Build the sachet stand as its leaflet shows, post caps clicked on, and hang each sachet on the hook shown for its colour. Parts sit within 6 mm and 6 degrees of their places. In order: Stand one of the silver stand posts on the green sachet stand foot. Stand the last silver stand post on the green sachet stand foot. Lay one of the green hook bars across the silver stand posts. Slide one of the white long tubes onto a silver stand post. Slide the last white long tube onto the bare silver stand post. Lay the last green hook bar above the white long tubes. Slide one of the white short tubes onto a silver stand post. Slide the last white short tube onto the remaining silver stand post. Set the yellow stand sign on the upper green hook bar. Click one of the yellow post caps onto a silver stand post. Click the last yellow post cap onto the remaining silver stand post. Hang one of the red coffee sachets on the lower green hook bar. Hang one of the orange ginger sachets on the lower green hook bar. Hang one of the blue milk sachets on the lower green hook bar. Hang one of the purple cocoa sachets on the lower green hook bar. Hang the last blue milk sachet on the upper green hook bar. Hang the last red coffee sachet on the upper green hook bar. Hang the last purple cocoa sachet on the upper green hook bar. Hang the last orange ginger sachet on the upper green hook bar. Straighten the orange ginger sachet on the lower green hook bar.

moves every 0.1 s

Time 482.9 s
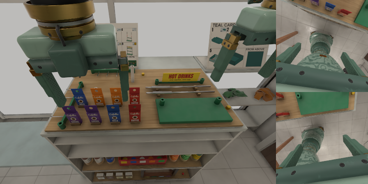C542 R563542306499600499599501512110e622503270 L483544291501600500599499512110e414489269 E493542

hold
hold
L501499500500501498500
L501499501500502495500
L501498503500503491500e485515505
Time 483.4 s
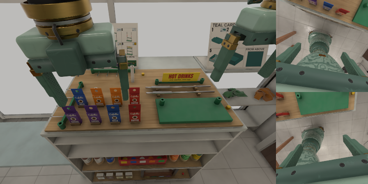C542 R563543306499600499599501512110e622503270 L483544292505600500599495510110e412490269 E493542

R499499499 L501497505500504488500
L501495508501504485500e474528506
L498494511502503482500e470535505
L494492514503502479500e465540501
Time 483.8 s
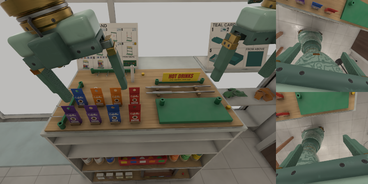C542 R563542306499600499599501512110e622503269 L483542296528596501596472505110e402501271 E493542

L488491518505501477500e462544495
L481491521507499477500e461547489
L472492525509496478500e461551483
L462493528511492480500e462552474
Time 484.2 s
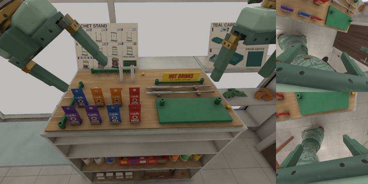C542 R563542306499600499599501512110e622503269 L474538305557581512582442503110e387520267 E493542

L451496528513489482500e463550464
L441498527515486486500e466544455
L432500523517483492500e470535447
L425503518517481498500e475526442
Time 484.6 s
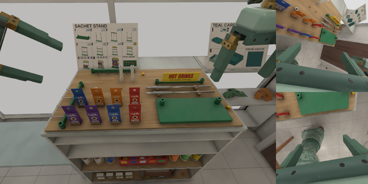C542 R563542306499600499599501512110e623503270 L448538316564565541570428504110e373538250 E493542

L422504512517481503500e481515439
L421502505516481509500e487505440
L424499498515482515500e492493440
L430495493514484520500e497483444
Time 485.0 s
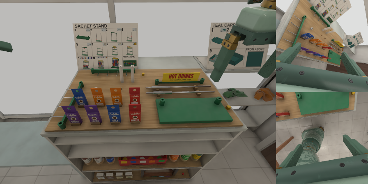C542 R563542306499600499599501512110e623503270 L415538318540559570578438507110e366541225 E493542

L440490490512487523500e502477452
L450486489510490525500e505474461
L461483490508493527500e508465468
L471482492505496527500e510462476
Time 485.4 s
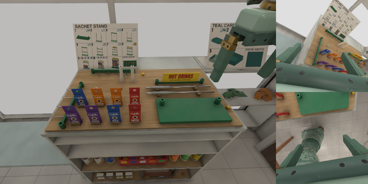C542 R563543306499600499599501512110e623503270 L396532314509557581594469512110e368530207 E493542

L482481495504499525500e511464483
L489481497503500522500e511468488
L494484498502501519500e510473493
L498487500501502515500e508478496
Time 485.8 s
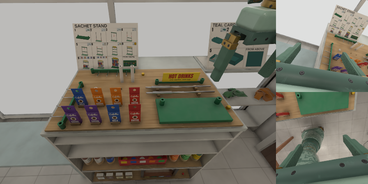C542 R563542306499600499599501512110e622503270 L391525313492554583599498511110e372516202 E493542

L500490501501502511500e507483498
L501494501501501507500e505489499
L501497500500501504500
hold
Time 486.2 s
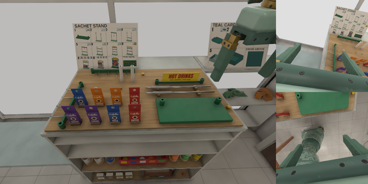C542 R563542306499600499599501512110e622503270 L392523313488553584599508509110e374511201 E493542

hold
R500501502501500500467
R500508513505502501500 L500500500
R500515525511504502460
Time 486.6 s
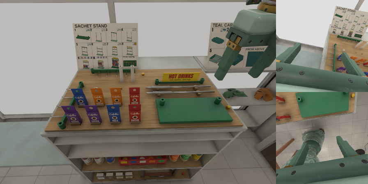C542 R563545310499600504599501510062e623504270 L392523313488553584599508509110e374511201 E493542

R503518535521509502466
R506516539529514501476
R507513538532518500500
R507512536532522498500
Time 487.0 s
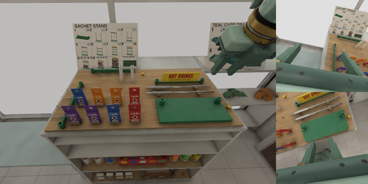C542 R565551325505591541599500489034e626510270 L392523313488553584599508509110e374511201 E493542

R506515534529525496500
R505519532525528495500
R503524531519532494500
R501530529513535495500
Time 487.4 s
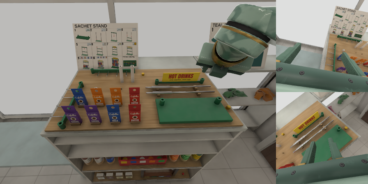C542 R568560338534573559586501449034e618507280 L392523313488553584599508509110e374511201 E493542

R497536529506536499500
R493541527499536504500
R489544525494535511500
R485544524491532517500
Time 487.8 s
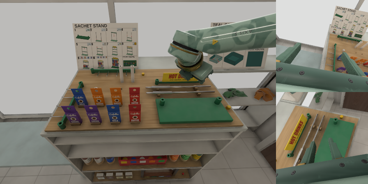C542 R565577349552579533550504413034e598512297 L392523313488553584599508509110e374511201 E493542

R482543524489527524500
R480540524490523529500
R479536524492519533500
R479532524493515535500
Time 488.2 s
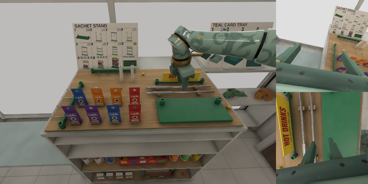C542 R557593359522597508518504402034e594529304 L392523313488553584599508509110e374511201 E493542

R480527524495512536500
R481523524497510536500
R485516520498507531500
R489510515500504524500
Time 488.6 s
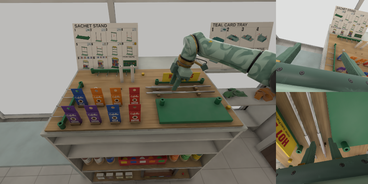C542 R550602368479598503503504400034e596544304 L392523313488553584599508509110e374511201 E493542

R494504509501502514500
R498501503501501506500
hold
hold
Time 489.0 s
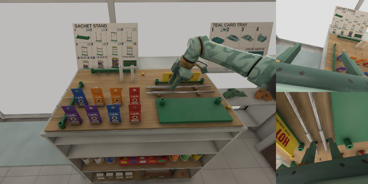C542 R549603370471595504502505400034e597547304 L392523313488553584599507509110e374511201 E493542

hold
R499513499499499500500
R497526499
R495531499
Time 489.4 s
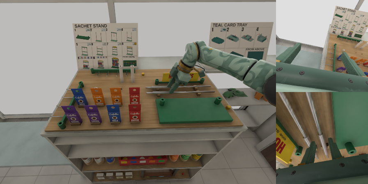C542 R548610370471596503503504400034e596550304 L392523313488553584599507509110e374511201 E493542

R494525500
R495518500
R496512500500500500466
R498506500
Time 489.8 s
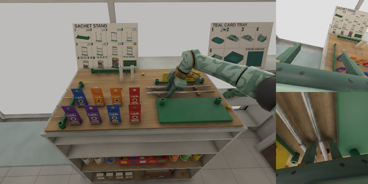C542 R546617370471596503503504400034e593554304 L392523313488553584599508509110e374511201 E493542

hold
hold
hold
hold
hold
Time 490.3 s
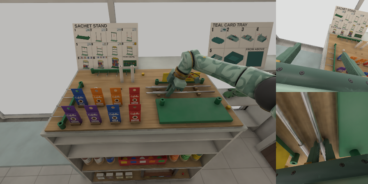C542 R546617370471596503503504400015e593554304 L392523313488553584599508509110e374511201 E493542

hold
R500498500
R500489500
R500478499500501500500
R500476498500508497500
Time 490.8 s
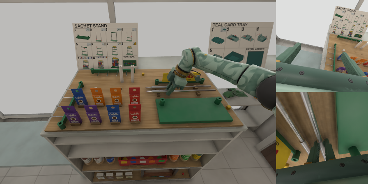C542 R546613370471596503502504400015e594552304 L392523313488553584599507509110e374511201 E493542

R500480497500516495500
R500483495498524492500
R500484493497530491500
R500485492496534490500
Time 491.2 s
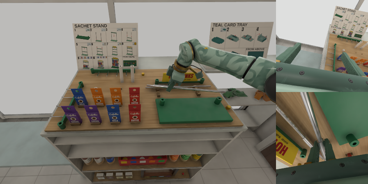C542 R546606368482598509471503404015e596547304 L392523313488553584599508509110e374511201 E493542

R500486491494536490500
R500486489492536490500
R500486489491537490500
R499486488491537492500
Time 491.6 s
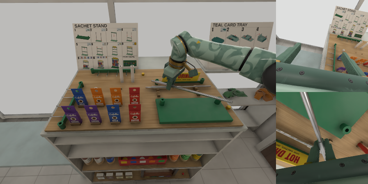C542 R546600364500600504427502432015e591541307 L392523313488553584599508509110e374511201 E493542

R498486487490536493500
R497486486488536495500
R497486486487536496500e483497505
R496487486487536498500
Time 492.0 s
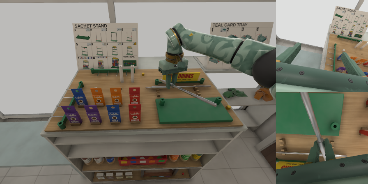C542 R545594359505599486402502478015e584538309 L392523313488553584599508509110e374511201 E493542

R495487486486536499500
R494486486486535501500
R492486487485535503500
R491486487485535506500
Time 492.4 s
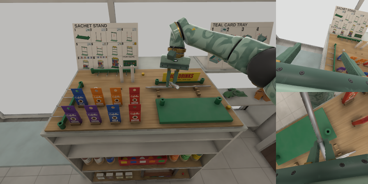C542 R542589353492594467405502530015e582538309 L392523313488553584599508509110e374511201 E493542

R491485487484534509500
R491484488483532512500
R490484490482530516500
R489484492481527520500
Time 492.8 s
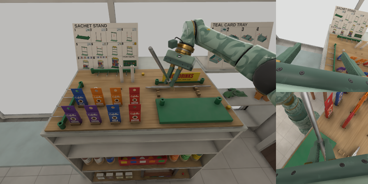C542 R538583349459581457428501570015e589545307 L392523313488553584599507509110e374511201 E493542

R490484494481524523500
R491485497482521526500
R492485500484520528500
R495487501487516525500
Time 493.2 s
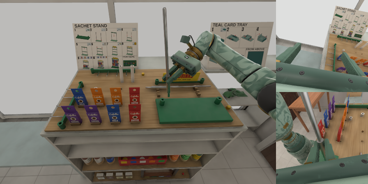C542 R534577348422549460454500589015e597559302 L392523313488553584599507509110e374511201 E493542

R497490502491512520500e507531486
R498495501496507511500e502520491
hold
R500499499500500501500
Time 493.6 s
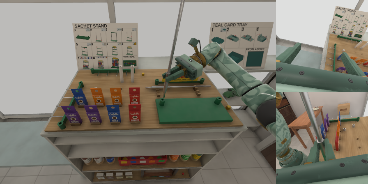C542 R533575348411531467465500594015e599568298 L392523313488553584599508509110e374511201 E493542

hold
hold
R498506500501500499500
R497512500501500498500
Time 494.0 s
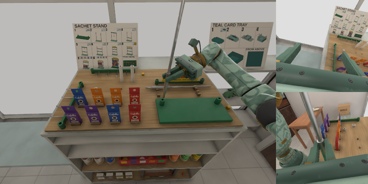C542 R533575348411531466464499593015e598568298 L392523313488553584599508509110e374511201 E493542

R498514500
R500510500
R500506499
hold
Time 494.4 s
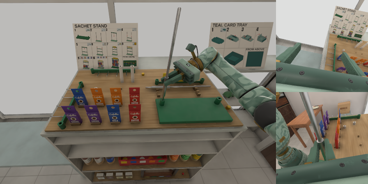C542 R532580348411532466464500593015e598569298 L392523313488553584599508509110e374511201 E493542

hold
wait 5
R501504500
R501510500
R500512500
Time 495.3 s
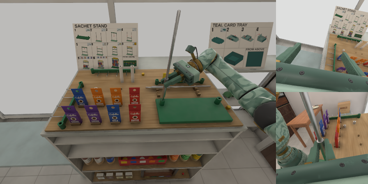C542 R532582348411532466464500593015e598570298 L392523313488553584599508509110e374511201 E493542

R500510500
R501508499
R501507499501500500515
hold
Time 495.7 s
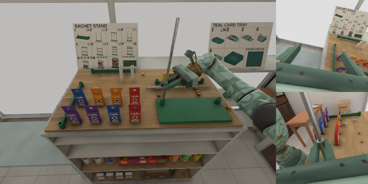C542 R532586348411532466464499593015e597571297 L392523313488553584599507509110e374511201 E493542

R500501500
hold
hold
hold
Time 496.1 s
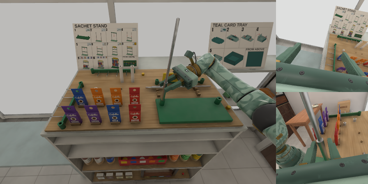C542 R532586348411532466464499593030e597571297 L392523313488553584599508509110e374511201 E493542

R513495505
R525491509500500500504
R531491511501500498500
R528495508502498495500
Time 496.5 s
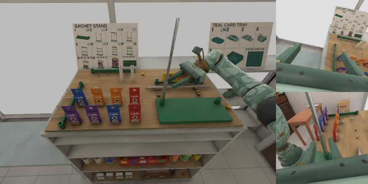C542 R542584352412534467464499593034e598567298 L392523313488553584599508509110e374511201 E493542

R518503501505497489500
R508513496508496484500
R502522499511497480500
R503527508513501477500
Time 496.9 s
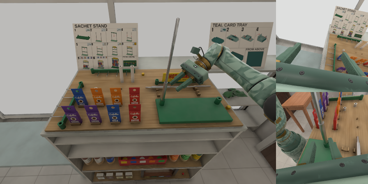C542 R545590352424557468460497592034e601562299 L392523313488553584599508509110e374511201 E493542

R509528524513508478500
R515525538513514482500
R517521548512519486500
R515518551511523488500
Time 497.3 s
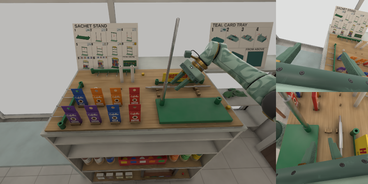C542 R552600368438578494478490597034e599560300 L392523313488553584599508509110e374511201 E493542

R509514545509522491500
R504510535507517494500
R501505519504510497500
R501501507
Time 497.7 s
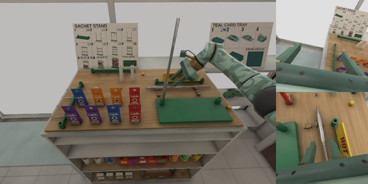C542 R554604379445582512497483599034e595561302 L392523313488553584599508509110e374511201 E493542

hold
hold
R492511501500501500500
R485522503
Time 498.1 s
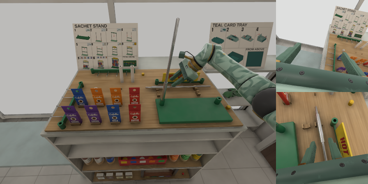C542 R552607380445583513497483599034e594562302 L392523313488553584599508509110e374511201 E493542

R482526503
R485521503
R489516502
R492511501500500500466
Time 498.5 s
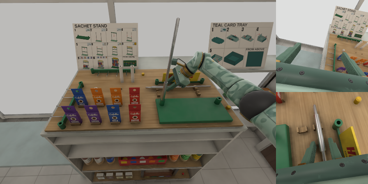C542 R546615381445582513497483599034e588565304 L392523313488553584599508509110e374511201 E493542

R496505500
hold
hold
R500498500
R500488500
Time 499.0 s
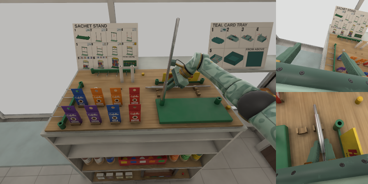C542 R546616381445582512497484599015e587565304 L392523313488553584599508509110e374511201 E493542

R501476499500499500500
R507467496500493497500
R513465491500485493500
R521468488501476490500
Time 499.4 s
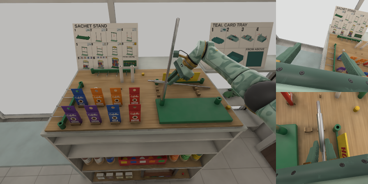C542 R549603379449586505483484597009e589558305 L392523313488553584599508509110e374511201 E493542

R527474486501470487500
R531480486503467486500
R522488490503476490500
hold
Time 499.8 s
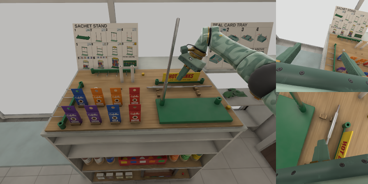C542 R559596375463592492447486583000e587547308 L392523313488553584599508509110e374511201 E493542

hold
R500500500500501500510
R497501502500508503507
R495504504499517506500
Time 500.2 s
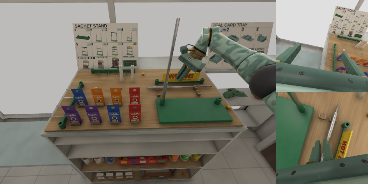C542 R558597375460592494453485587004e588547308 L392523313488553584599507509110e374511201 E493542

R493509507498525511503
R493513509497529515530
R495517509498527516500
R497518507499521514500
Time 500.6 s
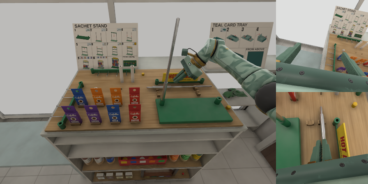C542 R556603379445583510491483598004e595557303 L392523313488553584599507509110e374511201 E493542

R499512504500512509500
hold
hold
hold
hold
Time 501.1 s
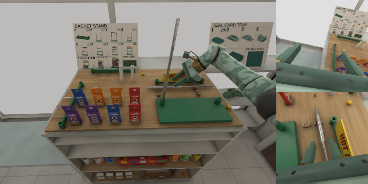C542 R556605380441580514499482598034e597562301 L392523313488553584599507509110e374511201 E493542

hold
R492510501501499500500
R485520502
R482523503
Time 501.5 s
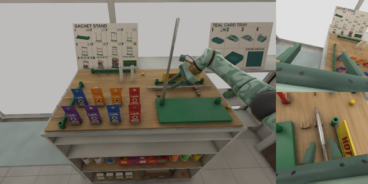C542 R552610380441580514498482598034e594564302 L392523313488553584599508509110e374511201 E493542

R485520503
R489514502
R492509501500500500466
R496504501
